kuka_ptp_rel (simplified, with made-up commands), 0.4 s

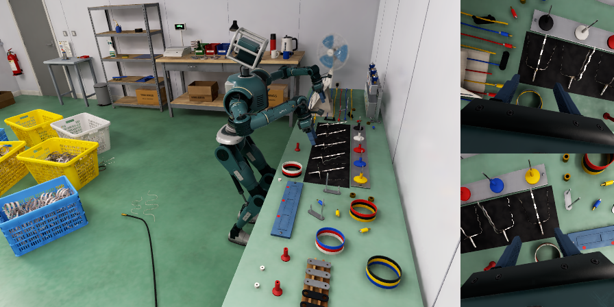R joints 87 71 -74 115 78 -85 42, 476 -324 205, 39 0 -92, 2 -100 1, 67. L joints 85 72 -73 115 78 -85 43, 473 330 201, 39 0 -92, 0 -100 0, 69. Torso joints 360. Base. Camera 579 -1750 887, -32 82 -47, 94 34 -6

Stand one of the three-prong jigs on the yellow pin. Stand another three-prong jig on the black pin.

R: PTP_REL {A1 -6.39, A2 -4.61, A3 -6.12, A4 -7.59, A5 -0.78, A6 4.12, A7 -3.29}
R: GRIP(34.8)
L: PTP_REL {A1 -6.53, A2 -4.41, A3 -6.01, A4 -7.53, A5 -1.10, A6 3.94, A7 -2.21}
L: GRIP(34.6)
